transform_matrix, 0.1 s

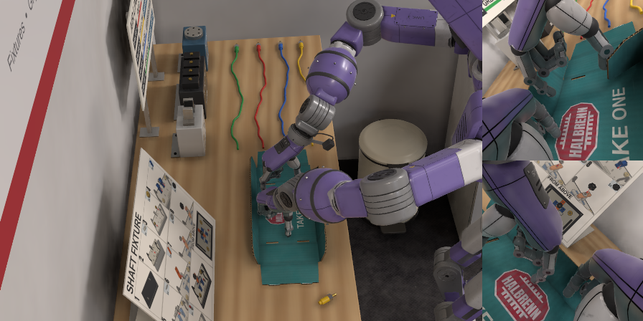R 550 67 46, 0 0 -100, 89 46 0, 46, tips 14 5 122, 15 89 124, 6 44 74, -10 40 66. L 546 163 16, 1 0 -100, -69 73 -1, 51, tips 14 -1 124, 13 -90 125, 6 -44 73, -10 -40 65. Base. Camera 335 1499 1498, 15 -71 -68, -99 -16 -6
right matrix: -0.459 0.888 0.004 0.550 0.888 0.459 0.003 0.067 0.001 0.005 -1.000 0.046; gripper: 0.046; thumb: 0.014 0.005 0.122; index: 0.015 0.089 0.124; middle: 0.006 0.044 0.074; ring: -0.010 0.040 0.066
left matrix: -0.726 -0.687 0.012 0.546 -0.687 0.726 0.004 0.163 -0.011 -0.005 -1.000 0.016; gripper: 0.051; thumb: 0.014 -0.001 0.124; index: 0.013 -0.090 0.125; middle: 0.006 -0.044 0.073; ring: -0.010 -0.040 0.065
base: 0.000 0.000 0.000

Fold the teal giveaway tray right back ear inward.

right matrix: -0.531 0.847 -0.002 0.572 0.847 0.531 0.004 0.049 0.005 0.000 -1.000 0.079; gripper: 0.047; thumb: 0.015 0.004 0.123; index: 0.016 0.089 0.124; middle: 0.006 0.043 0.074
left matrix: -0.729 -0.684 0.002 0.540 -0.684 0.729 0.001 0.166 -0.002 0.000 -1.000 -0.003; gripper: 0.049; thumb: 0.015 -0.003 0.125; index: 0.015 -0.089 0.126; middle: 0.007 -0.044 0.073
